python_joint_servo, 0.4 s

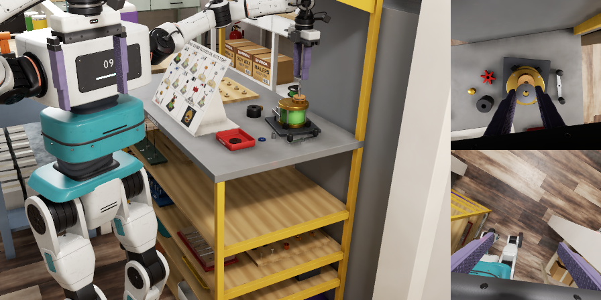R joints 130 42 -89 94 -56 115 -121, 385 -215 390, 0 0 -100, 0 -100 0, 128. L joints 35 103 -31 62 -83 99 -145, 263 730 202, 0 0 -100, 94 -35 0, 39. Torso joints 390. Base. Camera 1231 -768 727, -60 68 -43, 75 67 1
right.servo_j([2.274, 0.741, -1.545, 1.635, -0.979, 2.009, -2.106])
right.gripper.move(0.128)
left.servo_j([0.615, 1.793, -0.547, 1.081, -1.447, 1.724, -2.533])
left.gripper.move(0.039)
torso.move(0.390)
base.move(0.000, 0.000, 0.000)

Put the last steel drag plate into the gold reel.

left.servo_j([0.647, 1.804, -0.700, 1.115, -1.387, 1.615, -2.528])
left.gripper.move(0.000)
